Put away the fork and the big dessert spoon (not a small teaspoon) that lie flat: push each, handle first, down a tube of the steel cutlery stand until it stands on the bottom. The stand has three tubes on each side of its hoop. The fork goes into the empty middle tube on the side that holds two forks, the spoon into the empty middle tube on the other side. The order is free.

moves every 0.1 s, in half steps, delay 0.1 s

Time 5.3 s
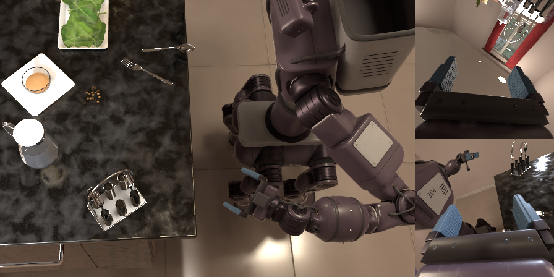C566 R499837539510508401402520492094e550897608 L536841371412507547456527414094e659858365

hold
L492504506499500502500
L478508516499502504492
L448518532499504508500
L415530549498504512490
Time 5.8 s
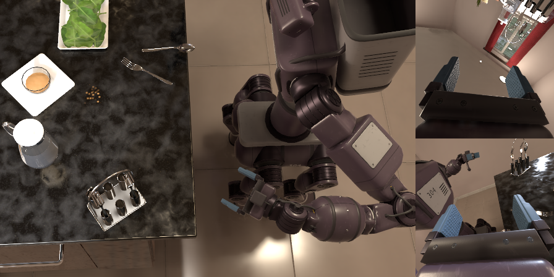C566 R499837539510508401402520492094e550897608 L529844375413503549453525415080e655860362

L395538561498504514500
L391540566498504512493
L396538570497502510500
L401540575498502508500
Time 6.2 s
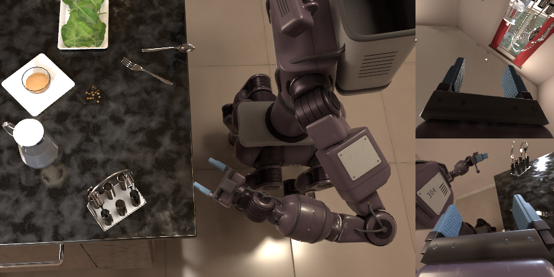C566 R499837539510508401402520492094e550897608 L509851387414498551450520416069e633864349

L409538576497500503500
L418536575494496498500
L432534569494494494500
L446530563494494494500e375400456
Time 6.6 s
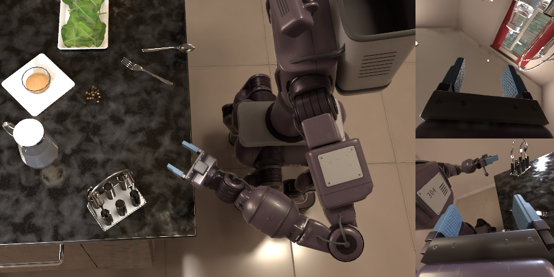C566 R499837539510508401402520492094e550896608 L492858403413499550451517415069e607852337

L456526553494494494500e390434478
L461522551494494492500e400464491
L463522551494494492500e412496499
L463522556494494492500e416518507
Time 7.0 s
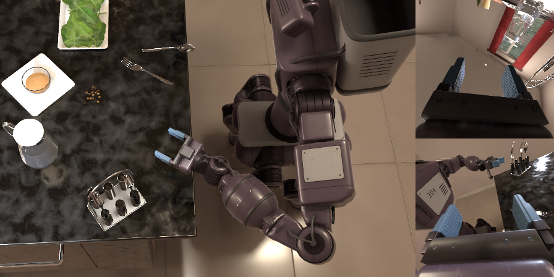C566 R499837539510508401402520492094e550897608 L483863414411504546455516412069e586845334

L465526564493492489500e413542516
L465528577493492487500e407564527
L467530592492492485500e393572539
L469532605491490482500
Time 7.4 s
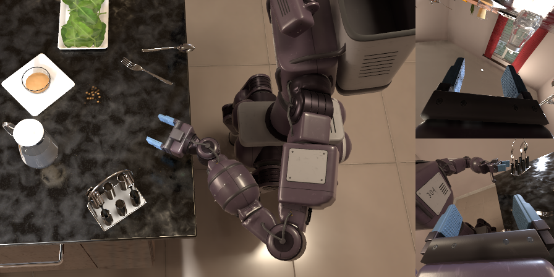C566 R499837539510508401402520492094e550897608 L476869429410513541461515409069e567857339

L474534615490486480500
L483534620490486478500
L493534622491486476500
L503532623491486476500
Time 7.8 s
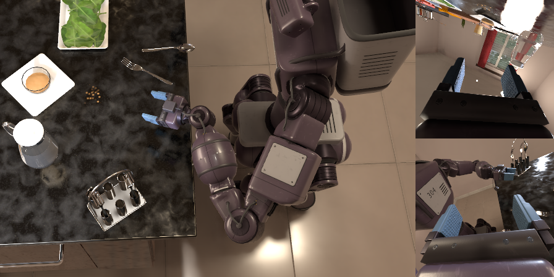C566 R499837539510508401402520492094e550897608 L472876453409529530472514405069e541872357

L513530624491484476500
L522528622491484474500
L529528620490484472500
L536526618491484470500
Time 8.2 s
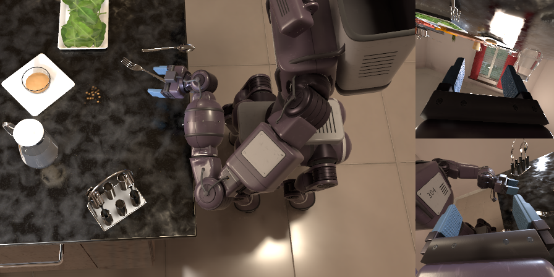C566 R499837539510508401402520492094e550897608 L476882479414547518485511402069e522884387

L544526619491484470500
L551528617493484470500e466520659
L549526604491486474500e483514639
L538522577494490479500
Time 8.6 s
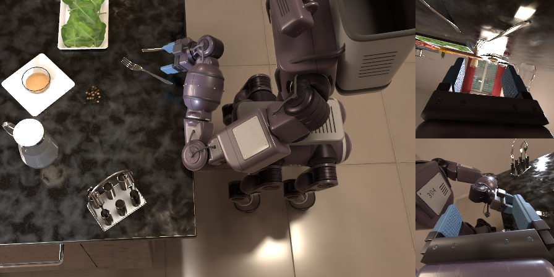C566 R499837539510508401402520492094e550897608 L485887502424564506498506400069e514888419

L531518554495492482500
L526516544497492484500
L525516548496494486500e474464550
L527522548497492484500e449430542
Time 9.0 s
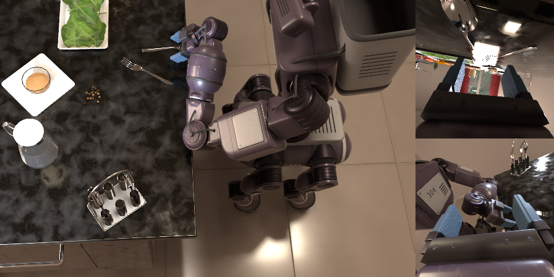C566 R499837539510508401402520492094e550897608 L492891513431573500504503400069e514888433

L527526546495490484500e452428546
L523530539496494486500e477460541
L512524527499498491500e490480526
L503514511e495492509
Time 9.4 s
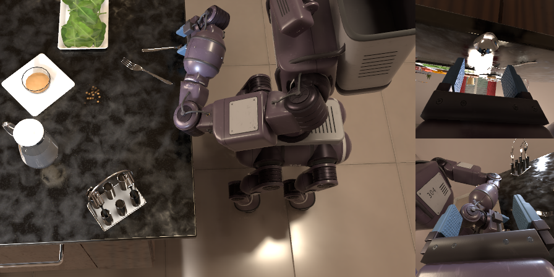C566 R499837539510508401402520492094e550897608 L496897521438579494509500400069e507878440

Le499496502
hold
hold
L500502500
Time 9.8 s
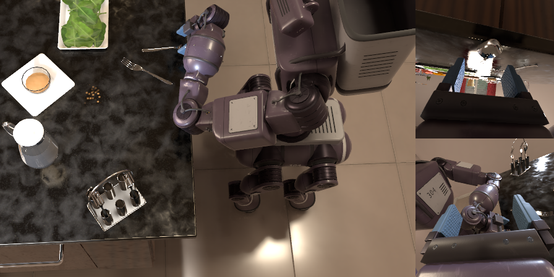C566 R499837539510508401402520492094e550896608 L496897522439579495509500400069e507877440

L500506500
L500508500
L500510500
L500512500
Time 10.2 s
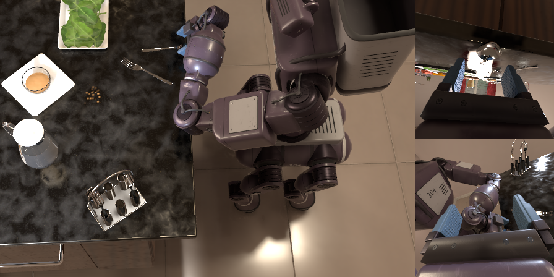C566 R499837539510508401402520492094e550896608 L496898522439579495509500400069e507878440

L500512500
L500510500
L500510500
L500512500
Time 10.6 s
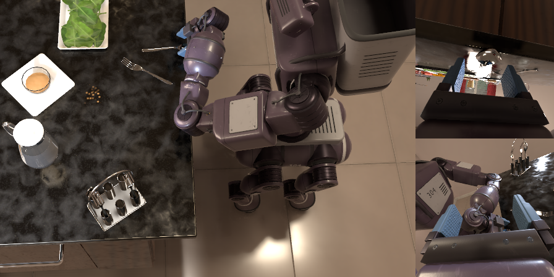C566 R499837539510508401402520492094e550896608 L496900522438579495509500400069e508878440

L500512500
L500512500
L502510501
L502508501
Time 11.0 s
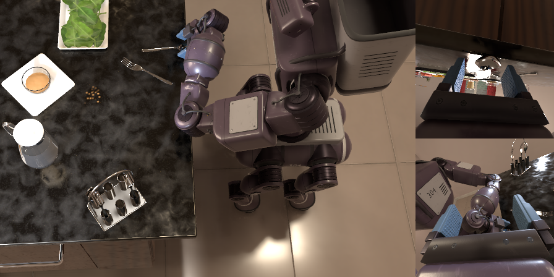C566 R499837539510508401402520492094e550896608 L496903522439579495509500400069e508879440

L500508500
L500508500
L500508500
L500500500
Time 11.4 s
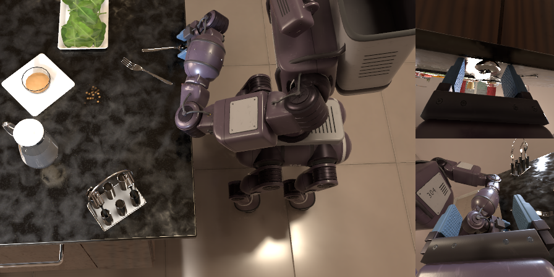C566 R499837539510508401402520492094e550896608 L496904522438579495509500400069e509880439

hold
hold
hold
hold
hold
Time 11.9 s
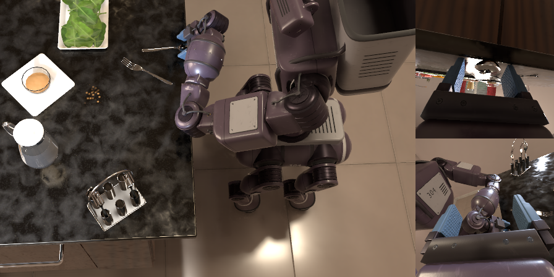C566 R499837539510508401402520492094e550897608 L496904522439579495509500400069e509880439

L500500500500500500460
L500500500500500500460
L500500500500500500460
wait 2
L500500500500500500460
L500500500500500500460
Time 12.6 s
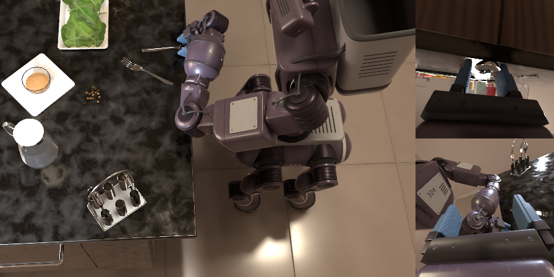C566 R499837539510508401402520492094e550896608 L496904522439579495509500400039e509880439

L500500500500500500490
L500500500500500500490
L500500500500500500490
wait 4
L500488500
L498470499
L494448492507494504500
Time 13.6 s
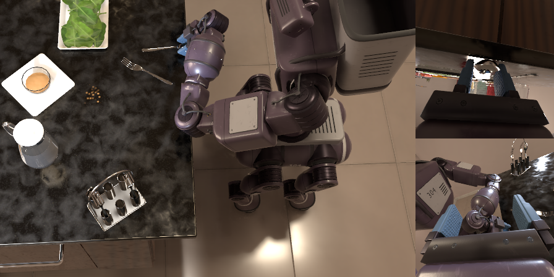C566 R499837539510508401402520492094e550897608 L496901522439579495509500400039e508879440

L487434481514486509500
L480430471524476516500e480474477
L474434464533468521500e472458468
L468442461536464524500e471452459
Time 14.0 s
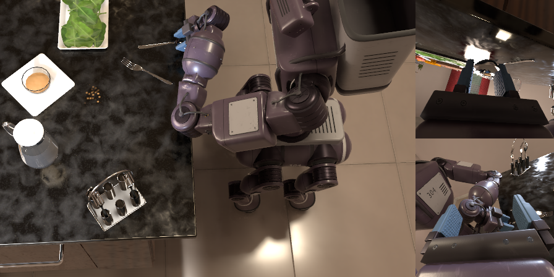C566 R499837539510508401402520492094e550897608 L492888517432573497523518404039e504873435

L466448456536464524500e474454456
L465456451537464522500e479458453
L464460449537464522500e480458450
L463462446537464522500e482454450
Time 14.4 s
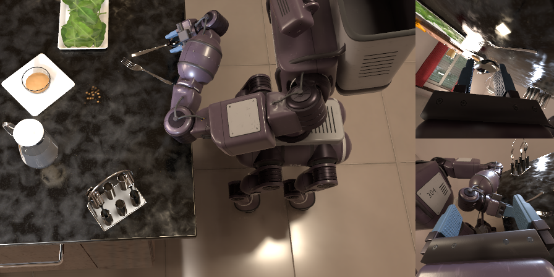C566 R499837539510508401402520492094e550897608 L484877505420560496541550424039e499864426

L464464442537462522500e484450451
L464466440537462522500e484444451
L464470440537464522500e486438451
L464472440536464520500e487432454
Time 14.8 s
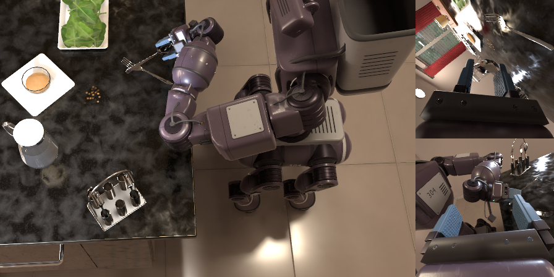C566 R499837539510508401402520492094e550897608 L477870493413549489548574453039e496853416

L463472438536464520500e491428457
L464472434536462520500e492428458
L467474433536462520500e496428459
L467476433536462520500e499430462
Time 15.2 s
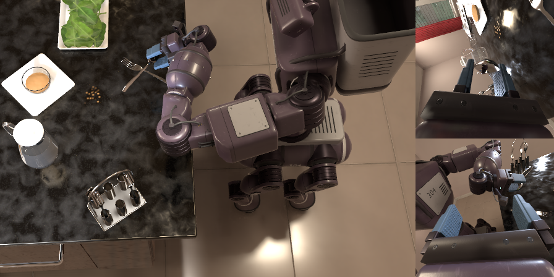C566 R499837539510508401402520492094e550897608 L470866482412541478545587482039e495839407

L467476433536462520500e503434463
L466478428536462520500e508440463
L467478426536460520500e510446463
L469478427536460520500e512452462
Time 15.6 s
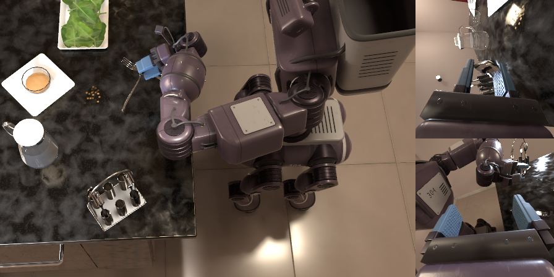C566 R499837539510508401402520492094e550897608 L463861467414536464532593516039e496826399

L469478427536460520500e514460462
L469478425536460520500e517466459
L470480421534460519500e520474458
L472478422533460521500e520478458
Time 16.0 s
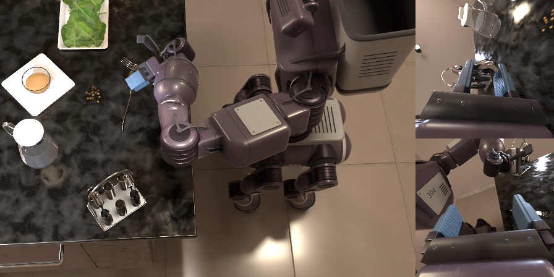C566 R499837539510508401402520492094e550896608 L457856451421535450510589545039e500819391

L474478423533460521500e522484459
L475480421533460521500e522490457
L475480419533460521500e525494455
L475480419533460521500e526492458
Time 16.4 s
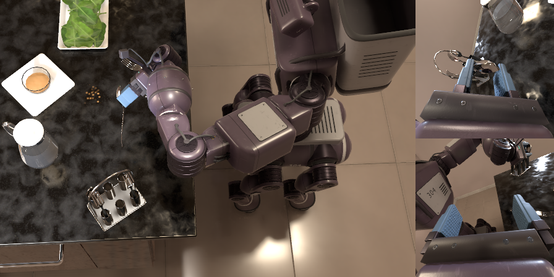C566 R499837539510508401402520492094e550897608 L452852435432538437482575564039e504817382

L477480419533458521500e526476464
L482482419533458523500e527464467
L482484419533458523500e529456467
L482484419533460523500e527460473
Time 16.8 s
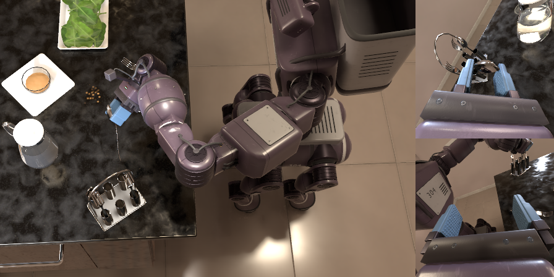C566 R499837539510508401402520492094e550896608 L447848416447545428448550569039e510810375

L486482420531460522500e530462472
L488486419531458522500e532478466
L490486419531458522500e530496465
L493494424531462522500e528508465
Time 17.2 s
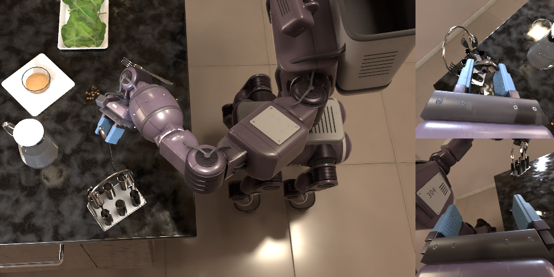C566 R499837539510508401402520492094e550896608 L445846402459552425425528560039e516806368

L494496433527466521500
L499498445521472519500
L501500456516478516500
L500504468510488509500
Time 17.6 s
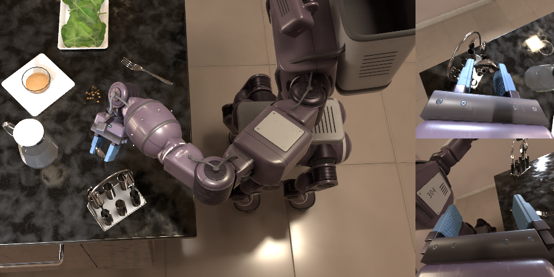C566 R499837539510508401402520492094e550897608 L444845389467560427411507545039e521808362

L499504477
L500502487
L501500496
hold
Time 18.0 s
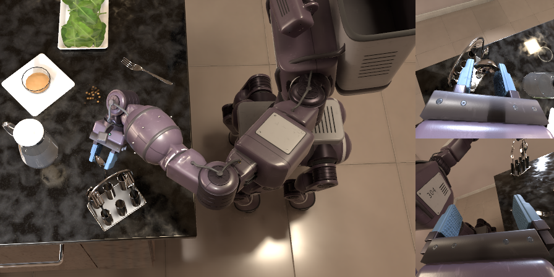C566 R499837539510508401402520492094e550897608 L444846386468560427411506545039e522808361

hold
L499504502500498500500
L497512503
L497524503
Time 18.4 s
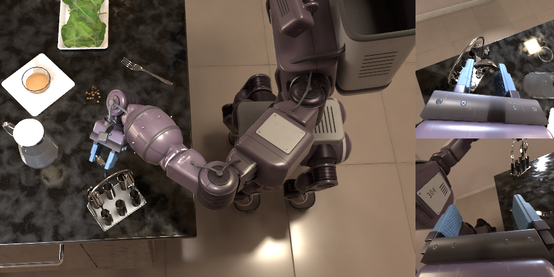C566 R499837539510508401402520492094e550897608 L444847387468560427410506544039e522809361

L497538501
L501554498e496518501
L501564496
L502568494
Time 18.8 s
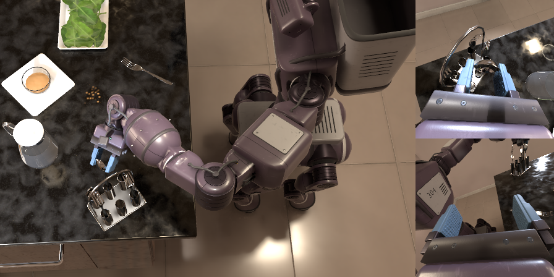C566 R499837539510508401402520492094e550896608 L444858386468560427410506544039e521813361

L502568494
L501552496
L501532498
L502514501
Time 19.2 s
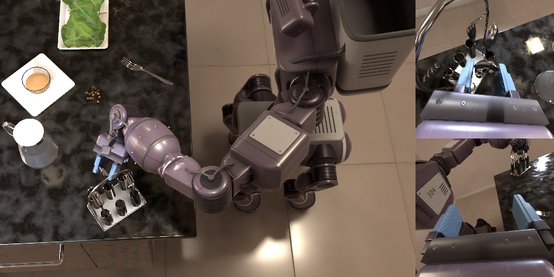C566 R499837539510508401402520492094e550896608 L444868386468560427410506544039e520818361

hold
hold
hold
L500502500
L500504500
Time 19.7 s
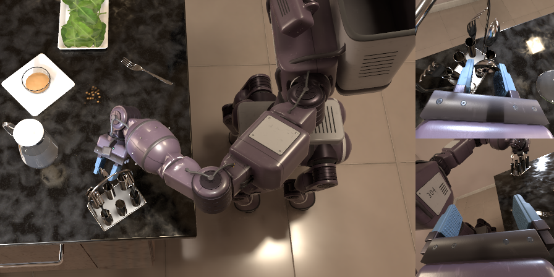C566 R499837539510508401402520492094e550896608 L444869386468560427410506544039e520819361

L500506500
L500506500
L500506500
L500506500
